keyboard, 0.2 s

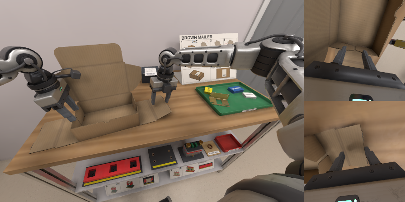R 39 342 407, -11 99 -3, 95 11 30, 61. L -302 302 290, 12 99 6, 31 2 -95, 49. Base. Head -22 40. Camera 1234, 0 64 77, 100 0 0

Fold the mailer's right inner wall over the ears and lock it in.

R> a16 r22 s5 k1 j1 x2 L> z2
